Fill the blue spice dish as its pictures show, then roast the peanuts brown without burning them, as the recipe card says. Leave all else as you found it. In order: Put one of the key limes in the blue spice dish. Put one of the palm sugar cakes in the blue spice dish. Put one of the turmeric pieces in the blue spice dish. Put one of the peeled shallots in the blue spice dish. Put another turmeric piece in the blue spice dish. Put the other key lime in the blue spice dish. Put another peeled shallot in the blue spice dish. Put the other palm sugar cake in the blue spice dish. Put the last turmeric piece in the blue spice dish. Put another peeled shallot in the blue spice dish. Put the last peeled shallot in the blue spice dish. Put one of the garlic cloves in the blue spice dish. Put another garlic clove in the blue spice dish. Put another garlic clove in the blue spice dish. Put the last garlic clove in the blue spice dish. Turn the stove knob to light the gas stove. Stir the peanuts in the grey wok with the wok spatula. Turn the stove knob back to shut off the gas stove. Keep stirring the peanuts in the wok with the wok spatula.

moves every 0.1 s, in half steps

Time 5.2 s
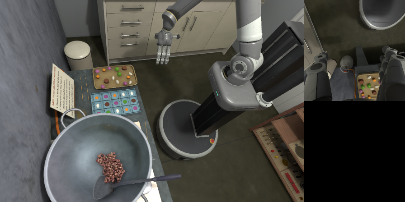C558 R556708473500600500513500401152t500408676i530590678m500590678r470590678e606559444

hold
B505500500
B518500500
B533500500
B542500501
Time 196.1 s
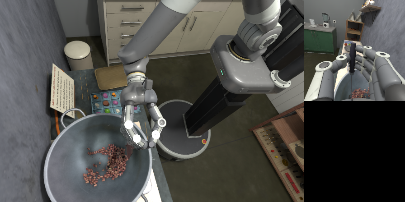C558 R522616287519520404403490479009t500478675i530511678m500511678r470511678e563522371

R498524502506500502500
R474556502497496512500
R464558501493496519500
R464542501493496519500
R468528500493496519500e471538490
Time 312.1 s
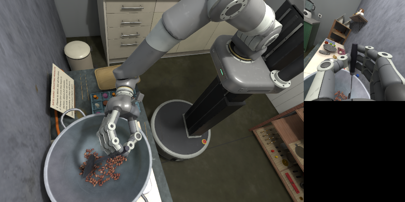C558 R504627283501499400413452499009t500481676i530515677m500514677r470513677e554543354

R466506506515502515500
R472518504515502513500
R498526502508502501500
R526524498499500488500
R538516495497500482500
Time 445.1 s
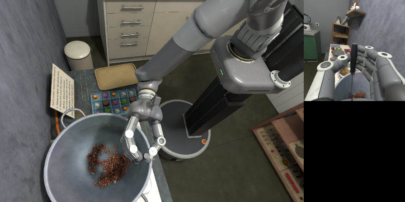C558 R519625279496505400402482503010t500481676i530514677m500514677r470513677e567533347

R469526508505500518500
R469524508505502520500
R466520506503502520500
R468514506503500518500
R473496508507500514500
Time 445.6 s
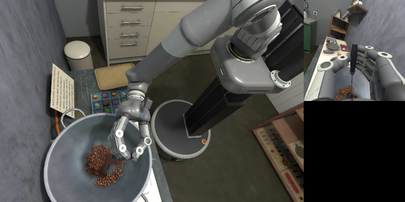C558 R510631281494508400406465502010t500481676i530514677m500514677r470513677e563539345

R476480508511500511500
R480474507517500509500e533476486
R480478507521500509500
R482484507525500506500
R481490511525500506500
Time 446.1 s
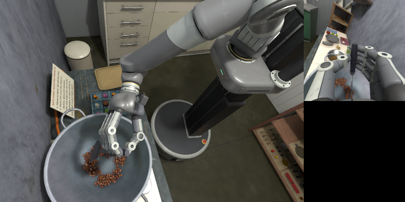C558 R505627283494524403410458495010t500481676i530514677m500514677r470513677e571533342

R481502515525498506500
R485514513520498505500
R504522502508502497500
R525526488495504490500e497512490
R533518486489504487500e494510496
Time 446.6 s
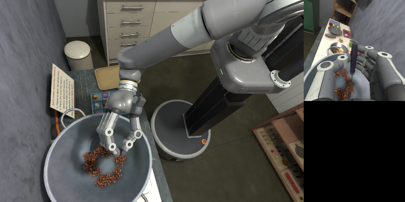C558 R504631284494534406409459491010t500481676i530514677m500514677r470513677e574533339

R533504486487504485500e494500504
R533492488487504485500
R535488489487504485500
R529476492487502487500
R524466494483500491500
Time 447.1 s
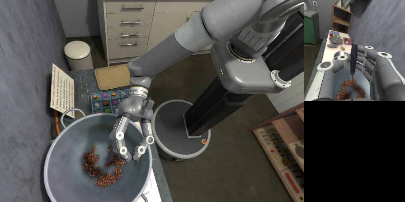C558 R513628281495523403404472499010t500481676i530514677m500514677r470513677e573531342

R518464497477500494500
R516470497474500496500e476506522
R514478497472500498500e469516518
R518486497472498496500
R518488497472498496500
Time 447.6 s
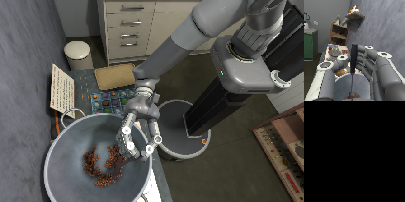C558 R518621279495500400403477505010t500481676i530514677m500514677r470513677e566533348

R516488497470498496500
R514494495472498498500
R512500495476498498500
R508500497484498497500
hold
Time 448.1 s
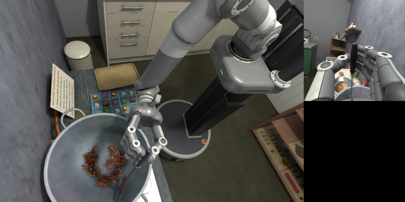C558 R521619278496477403402482508010t500481676i530514677m500514677r470513677e555541354

hold
hold
hold
R500500500
hold
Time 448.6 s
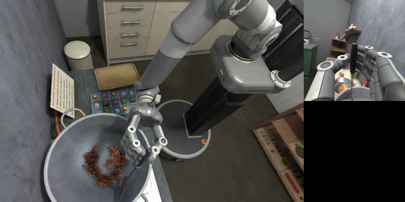C558 R521619278496477403402482508010t500481676i530514677m500514677r470513677e555541354

R498506500500502502500
R486530501505504508500e499520480
R476548502509506511500e496530474
R474544502511506513500
R472530506511506513500i500484492m500484494
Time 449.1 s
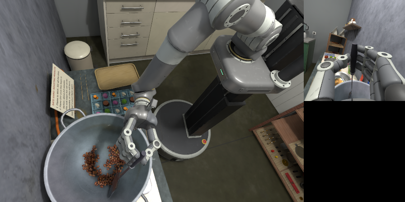C558 R517627278494482402404474510010t500481676i530514677m500514677r470513677e554546350

R473520508511506513500
R472516506511504513500
R470514504511504513500
R472506506511504513500
R476486508511504511500
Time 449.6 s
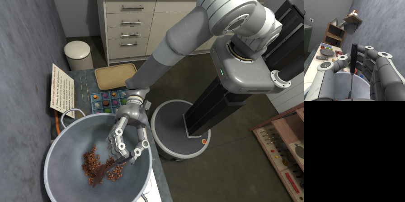C558 R509632280492491401409461511010t500481676i530515677m500514677r470513677e556548347

R478470508511502511500
R476474506513502511500e529474484
R474486506515502511500
R472492506515502511500
R471496510515502511500
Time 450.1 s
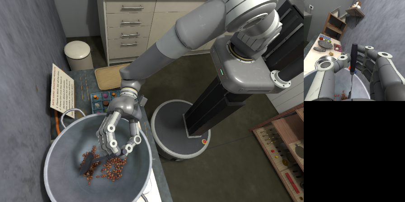C558 R502627282491503400413451506010t500481676i530515677m500514677r470513677e562542344

R473508510515502511500
R482520507513500507500
R506528500506500498500
R530526494499500488500
R537512491497500484500e504500496
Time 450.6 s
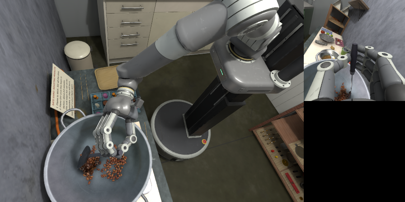C558 R501633283491511401413450503010t500481676i530514677m500514677r470513677e562543342

R537500491495500482500e508492497
R537494491495500482500e510486501
R536490493497500482500
R534486494497500482500
R532478494497500482500
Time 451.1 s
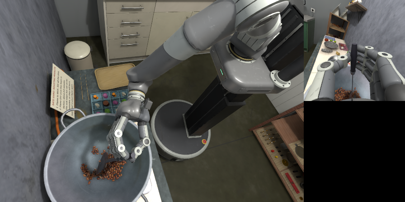C558 R511631280492508401406466505010t500481676i530514677m500514677r470514678e565539342

R526460494503498484500
R522448494509498485500e548446503
R522454496513500485500
R522466494517502483500
R520470495519502483500
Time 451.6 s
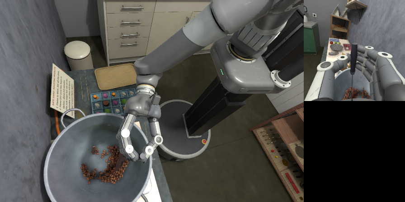C558 R518620279493518402402481503010t500481676i530514677m500514677r470513678e578526344

R522472496517502485500
R522478496515502485500
R518486497513502487500
R508494499508502493500i500485494m500483493r500485493
R502498500504500498500
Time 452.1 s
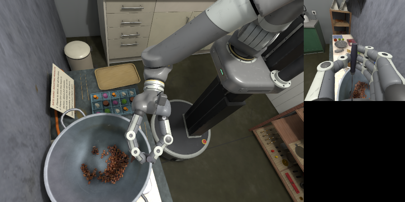C558 R523616278495531405400493503010t500481676i530514677m500514677r470514678e588517346

R500500500
hold
hold
hold
hold
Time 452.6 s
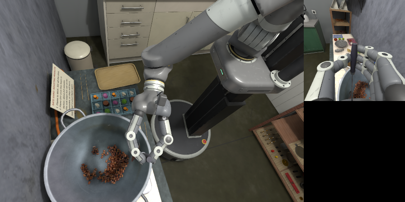C558 R523616278495532405400493503010t500481676i530514677m500514677r470513677e588517346

R488528503501498508500e482524479
R476556506501496514500e465546466
R468556506499496516500
R469540508497498518500
R473528512497498518500
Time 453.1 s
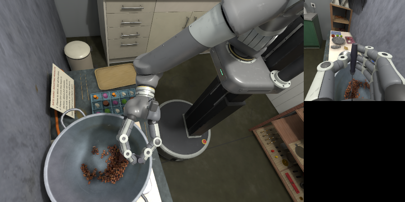C558 R516627279494530405402481500010t500481676i530514677m500514677r470513677e580527340

R473522510497496518500
R469518508497496518500
R469512508497498518500
R475496510493500517500
R482478505487500515500e482508507
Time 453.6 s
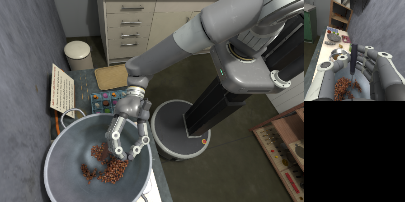C558 R508630281492525404406465499010t500481676i530514677m500514677r470513677e573533340

R484480503483500513500e477514510
R484490501479500514500
R484496501477498514500
R482500499477500514500
R482502497477500514500
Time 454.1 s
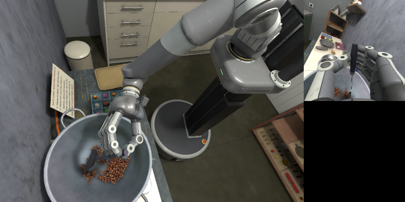C558 R504627282490505401412453507010t500481676i530515677m500514677r470513677e563540344

R484504497477500516500
R482510495477502514500
R483518493479502512500
R504524496490500501500
R526526500499498490500e498512494
